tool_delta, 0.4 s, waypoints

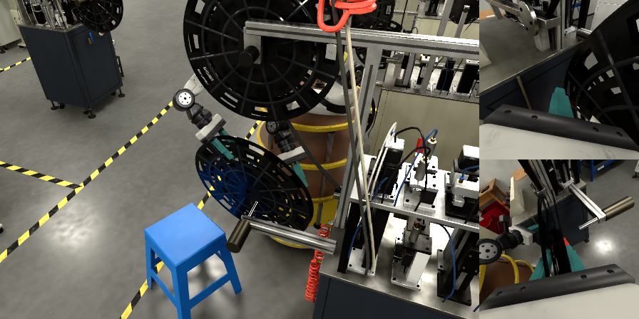R -46 812 1107, 66 70 -27, -54 19 -82, 34. L 225 955 1075, 36 61 -70, -93 21 -30, 0. Camera 1810, -2 61 79, 100 3 0

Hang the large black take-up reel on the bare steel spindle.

R586537505500508470491 L500500500
